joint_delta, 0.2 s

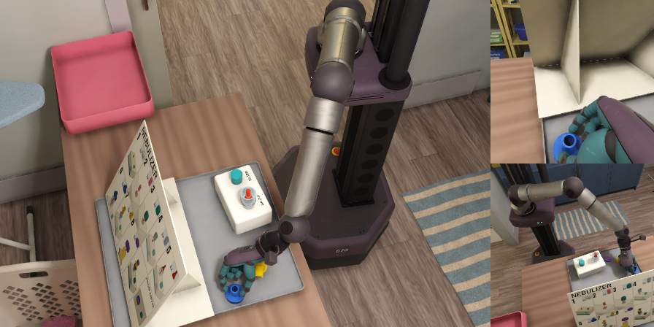R joints -70 77 -6 53 119 -39 -29, 455 628 36, 22 49 -84, 91 -42 0, 17, tips 15 25 124, 15 70 125, 6 43 74, -10 40 66, -21 39 59. Torso joints 734. Base. Camera 488 1184 1345, -7 -58 -81, -99 13 -1

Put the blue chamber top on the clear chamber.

R500500500500500500500494t500504500i500496500m500500500r500500500l500500500 B500500500
